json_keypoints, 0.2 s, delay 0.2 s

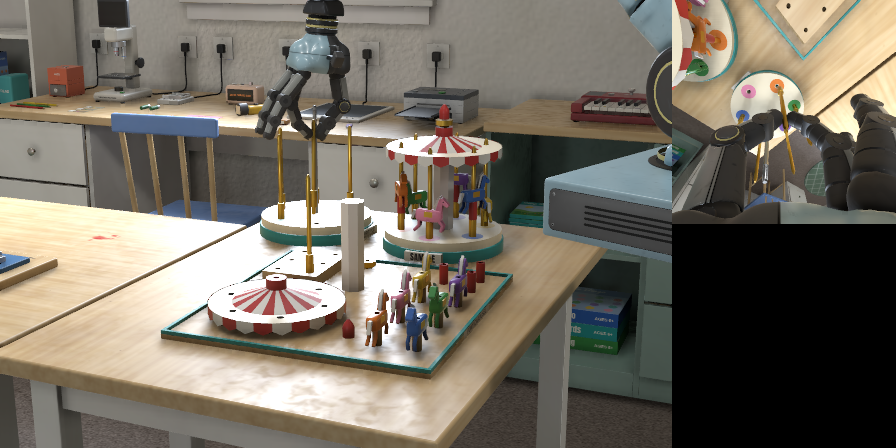R 818 56 225, 3 9 -100, 42 90 10, 2, tips 0 -13 176, 30 95 176, 0 13 177, -30 95 176. Base. Camera -646 1410 575, 70 -67 -26, -70 -72 -1
{"arm": {"points": [813.9, 44.7, 344.9, 813.0, 45.8, 224.4, 822.5, 65.8, 226.6], "thumb": [0.0, -13.0, 175.6], "index": [30.3, 95.4, 176.3], "middle": [0.0, 12.6, 177.1], "ring": [-30.3, 94.7, 176.0]}, "base": [0.0, 0.0, 0.000]}

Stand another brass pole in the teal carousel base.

{"arm": {"points": [814.0, 44.5, 342.9, 813.4, 44.9, 222.5, 821.9, 63.0, 224.2], "thumb": [0.0, -2.5, 171.4], "index": [30.3, 95.2, 176.4], "middle": [0.0, -3.3, 170.0], "ring": [-30.3, 94.3, 176.2]}, "base": [-0.2, 0.0, 0.000]}
